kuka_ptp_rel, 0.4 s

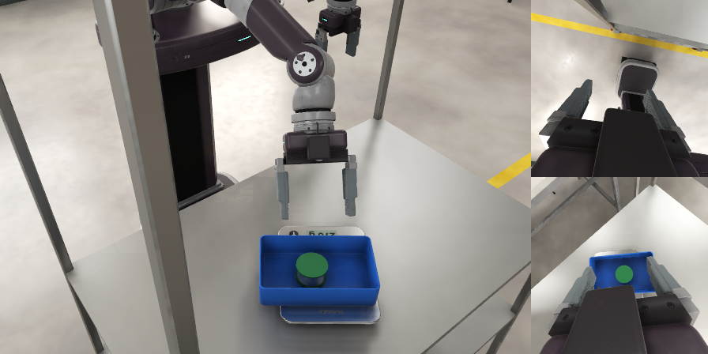R joints -6 68 -13 60 141 -39 -116, 736 -204 187, 54 -35 -77, -54 -84 0, 94. L joints 9 2 27 125 0 26 -9, 324 231 148, 0 0 -100, 0 -100 0, 94. Torso joints 676. Camera 1137 -617 744, -60 46 -65, 61 80 1

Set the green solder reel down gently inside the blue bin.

END
